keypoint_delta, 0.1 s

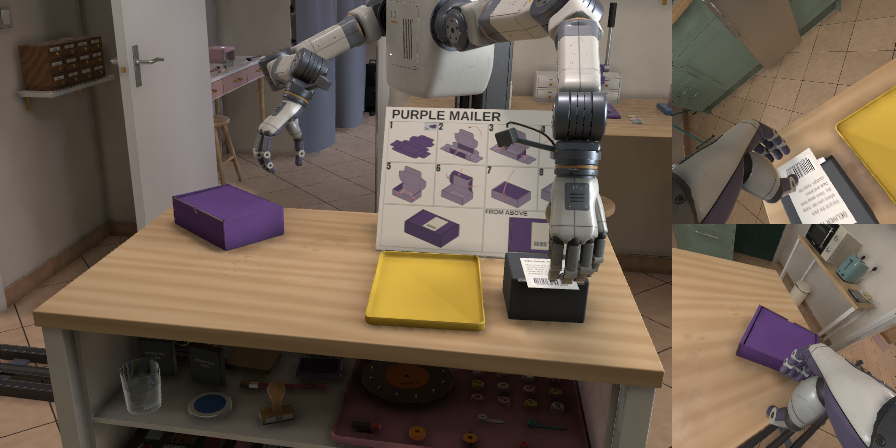R -120 415 1528, 14 99 -3, -88 11 -47, 51, tips 15 14 124, 21 80 125, 4 80 125, -12 81 122, -27 83 109. L 328 426 979, 4 93 37, 12 -37 92, 31, tips 15 -24 124, 21 -70 125, 4 -70 125, -13 -71 121, -27 -73 110. Base. Camera 541, 0 34 94, 100 1 0

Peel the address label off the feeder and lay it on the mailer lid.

R500500499504500502496502498t500500500i500500500m500500500r500500500l500500500 L498530496503491515502500509t500500500i500500500m500500500r500499500l500500500 B500500500
